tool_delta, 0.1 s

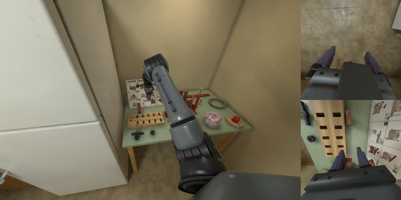R -18 532 731, 0 100 0, -31 0 95, 37. L -202 774 -231, 0 100 0, 8 0 100, 94. Base. Head -85 37. Camera 1465, 0 60 80, 100 0 0

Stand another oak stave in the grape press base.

R548505512500501509500 L500500500500500500500 B500500500 E500500
